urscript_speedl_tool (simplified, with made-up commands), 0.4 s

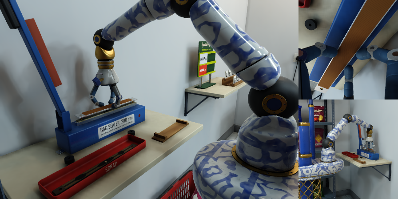R -163 245 734, 0 100 -1, -77 0 64, 36, tips 0 -30 133, 20 13 132, -20 13 132. Base. Camera 1194, 0 29 96, 100 1 0

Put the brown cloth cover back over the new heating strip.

speedl(in_tool([0.000, 0.000, 0.014, 0.00, 0.00, 0.00]), a=5)
rq_move(216)
set_thumb([0.000, 0.000, 0.000])
set_index([0.000, 0.000, 0.000])
set_middle([0.000, 0.000, 0.000])
set_base([0.000, 0.000, 0.000])
